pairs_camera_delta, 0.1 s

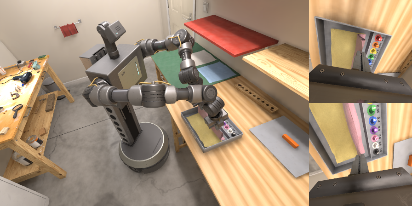R 355 137 865, 38 60 70, 87 -49 -6, 2. L 303 29 986, 38 60 70, 87 -49 -6, 2. Base. Camera 860, -16 -70 -70

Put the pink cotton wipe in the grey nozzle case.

R: position x=-11 y=+13 z=+7 rotation rx=-0.5 ry=-1.0 rz=+1.1 grip=+3 | L: position x=-11 y=+13 z=+7 rotation rx=-0.5 ry=-1.0 rz=+1.1 grip=+3 | base forward=+0 left=+0 turn_left=+0.0
